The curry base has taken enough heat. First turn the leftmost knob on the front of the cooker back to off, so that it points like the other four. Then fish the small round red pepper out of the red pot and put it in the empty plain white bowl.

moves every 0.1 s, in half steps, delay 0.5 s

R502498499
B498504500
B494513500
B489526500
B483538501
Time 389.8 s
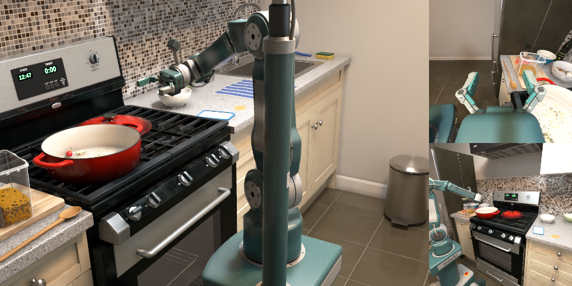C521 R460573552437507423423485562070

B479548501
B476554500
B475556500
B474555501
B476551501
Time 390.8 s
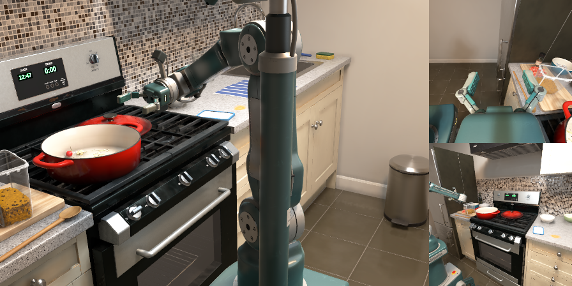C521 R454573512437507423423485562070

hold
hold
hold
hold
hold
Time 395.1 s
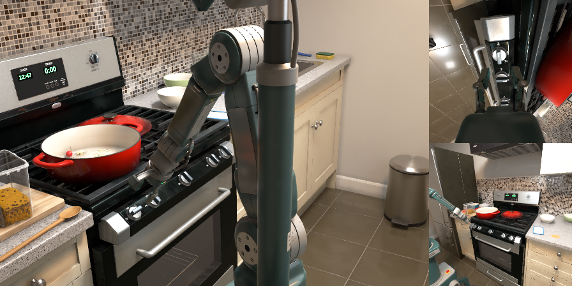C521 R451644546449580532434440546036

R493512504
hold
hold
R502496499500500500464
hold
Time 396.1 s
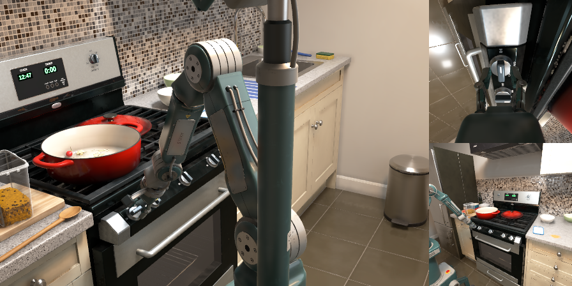C521 R445660555450580532432440543026

R502498499484526509500
R502498499468550519500
R502498499460566526500
R502498499454574528500
R504498499452578528500
R504498499450578529500
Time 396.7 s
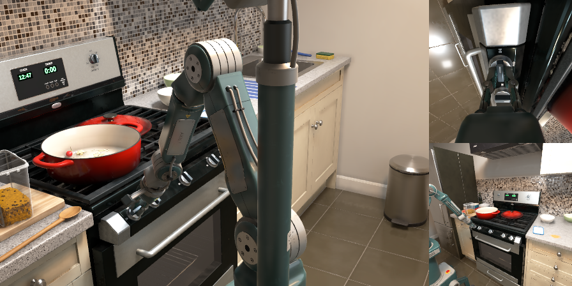C521 R444660555449580532433440544012

R504498499452578528500
R504498499452576528500
R503498497458570526500
R503498497465558522500
R503498497478532511500
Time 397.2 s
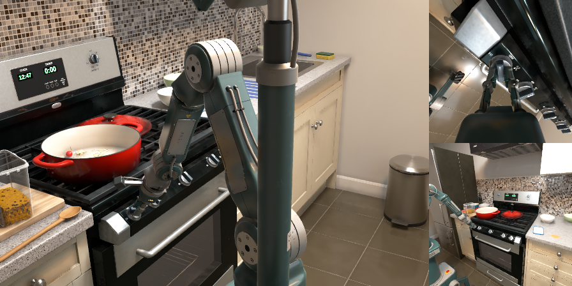C521 R444660555449580532486456589012

R503498497492510502500
hold
hold
R503498497500502500522
hold
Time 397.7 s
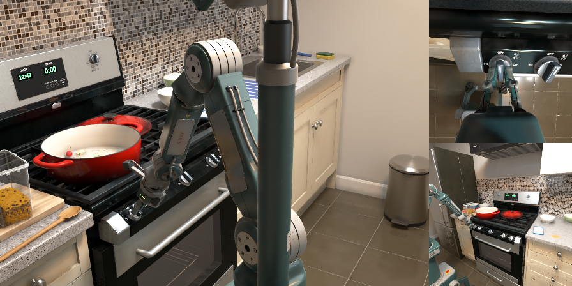C521 R444660555449580532551498586012

R503498497498502501500
hold
R504494499
R513470494503500501500
R522442489
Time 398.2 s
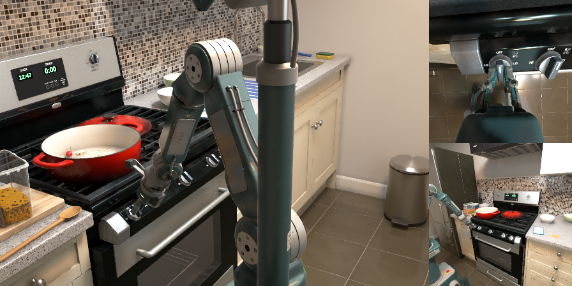C521 R444660555449580532554501584012

R522416489505500503500
R515400493508500504500
R504392501508498506500
R493392511508498506500
R479398526508500506500
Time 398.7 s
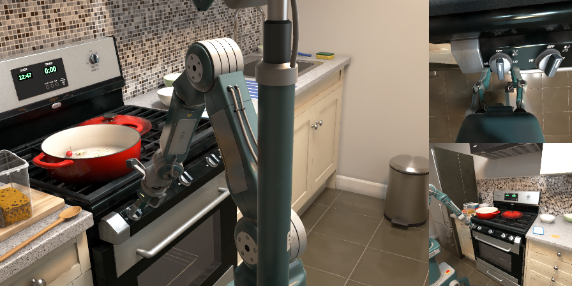C521 R446658554449580532555502583034

R466404536508500506500
R448418548508498506500
R436434557508498506500
R429454565508500506500
R424468569508500506500
